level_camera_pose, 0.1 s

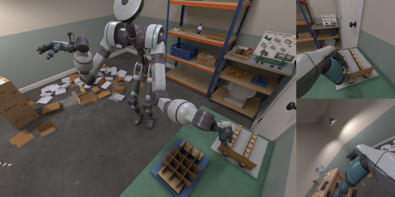R -702 350 853, -65 22 -73, -76 -7 65, 119, tips 21 -14 152, 30 130 154, 6 130 155. L 416 678 381, 35 87 -35, -70 0 -71, 16, tips 22 -40 153, 30 -76 155, 6 -76 154. Base. Camera 793, -2 67 74, 100 3 0
R325588463435522427424493565119t500500500i500500500m500500500 L604669345535587465430500429016t500500500i500500500m500500500 B500500500

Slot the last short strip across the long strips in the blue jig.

R324588463435522427425493565119 L604670346535586464430499429016
